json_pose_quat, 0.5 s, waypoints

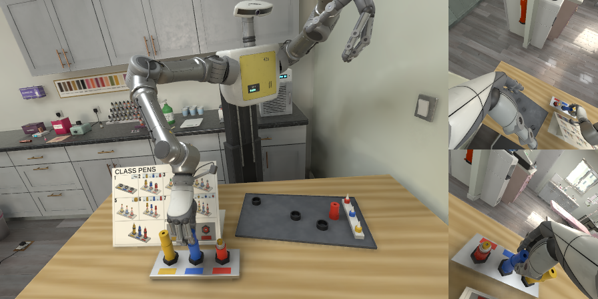R 595 -615 114, 0 0 -100, 79 -62 0, 22, tips 15 30 134, 26 68 136, 7 68 135, -11 43 71. L 694 -204 586, -43 -54 -73, -79 -17 59, 104, tips 9 10 133, 25 -112 135, 6 -113 135, -11 -113 131. Base. Camera 1109 -708 593, -83 38 -40, 46 88 -12
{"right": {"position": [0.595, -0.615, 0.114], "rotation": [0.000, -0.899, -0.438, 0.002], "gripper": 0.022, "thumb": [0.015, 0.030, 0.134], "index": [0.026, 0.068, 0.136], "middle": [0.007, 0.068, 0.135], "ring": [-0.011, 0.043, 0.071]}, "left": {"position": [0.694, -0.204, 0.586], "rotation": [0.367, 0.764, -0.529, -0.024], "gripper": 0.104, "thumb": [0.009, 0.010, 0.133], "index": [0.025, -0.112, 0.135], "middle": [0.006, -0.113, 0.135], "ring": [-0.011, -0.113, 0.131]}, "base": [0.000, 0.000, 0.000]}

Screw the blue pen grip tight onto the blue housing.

{"right": {"position": [0.596, -0.614, 0.114], "rotation": [0.000, -0.971, -0.238, 0.002], "gripper": 0.005, "thumb": [0.017, 0.050, 0.129], "index": [0.025, 0.057, 0.133], "middle": [0.007, 0.061, 0.132], "ring": [-0.011, 0.044, 0.066]}, "left": {"rotation": [0.367, 0.764, -0.530, -0.023]}}
